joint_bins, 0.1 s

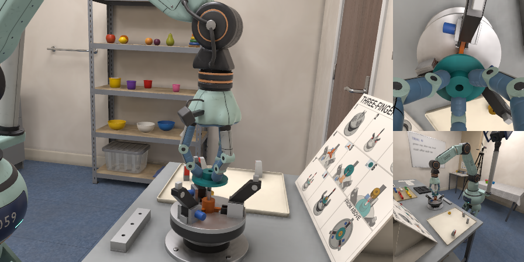R joints 5 24 91 2 55 -136, 508 -38 149, 0 1 -100, -64 76 1, 23, tips 0 -19 146, 18 10 146, -17 10 146. Torso joints 230. Base. Camera 595 -646 372, -18 95 -24, 98 20 4

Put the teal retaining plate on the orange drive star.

127 128 128 126 128 130 15 128 128 128 128 128 128 128 128 128 128 128 128 128
